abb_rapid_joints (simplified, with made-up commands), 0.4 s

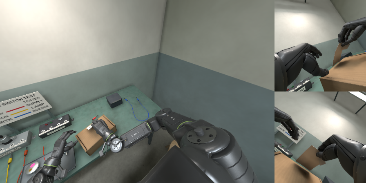R joints 41 33 -90 103 -65 -66 112, 524 -25 981, 85 23 -47, 46 12 88, 0, tips 12 36 103, 17 44 105, 4 45 104, -10 40 101, -24 42 92. L joints 3 16 -12 91 -67 32 100, 538 87 954, 51 -68 -53, -53 23 -81, 48, tips 12 -8 104, 17 -69 106, 3 -69 105, -11 -70 102, -23 -71 92. Torso joints 824. Base. Camera 121 -53 1504, 61 -47 -64, -61 -79 0
T_ROB_R: MoveAbsJ [41.1,32.9,-90.5,102.7,-64.9,-65.8,111.8], v10, fine, tool0;
T_ROB_R: g_MoveTo 0.0;
T_ROB_R: Set_thumb [12.3,36.1,103.5];
T_ROB_R: Set_index [16.8,44.0,105.0];
T_ROB_R: Set_middle [3.8,44.7,104.4];
T_ROB_R: Set_ring [-10.0,39.9,100.8];
T_ROB_R: Set_little [-23.6,41.5,92.0];
T_ROB_L: MoveAbsJ [3.4,16.1,-11.9,91.0,-67.4,31.6,99.5], v10, fine, tool0;
T_ROB_L: g_MoveTo 48.2;
T_ROB_L: Set_thumb [12.4,-8.4,104.3];
T_ROB_L: Set_index [17.4,-68.9,105.6];
T_ROB_L: Set_middle [3.2,-69.4,105.2];
T_ROB_L: Set_ring [-10.8,-69.9,102.1];
T_ROB_L: Set_little [-22.7,-71.2,91.6];
Set_torso [823.6];
Set_base [0.0,0.0,0.0];

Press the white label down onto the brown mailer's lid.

T_ROB_R: MoveAbsJ [37.1,32.2,-92.1,98.5,-70.6,-67.4,116.4], v100, fine, tool0;
T_ROB_R: g_MoveTo 0.1;
T_ROB_R: Set_thumb [14.6,49.6,98.0];
T_ROB_R: Set_index [16.5,34.0,100.8];
T_ROB_R: Set_middle [3.7,41.1,102.6];
T_ROB_R: Set_ring [-9.9,40.3,101.1];
T_ROB_L: MoveAbsJ [15.7,25.2,-26.8,87.8,-75.3,27.5,126.4], v150, fine, tool0;
T_ROB_L: Set_thumb [12.8,-8.2,104.0];
T_ROB_L: Set_index [17.4,-69.1,105.6];
T_ROB_L: Set_middle [3.3,-69.5,105.2];
T_ROB_L: Set_ring [-10.7,-69.7,101.7];
T_ROB_L: Set_little [-22.7,-71.3,91.6];
Set_base [0.1,-0.1,0.0];
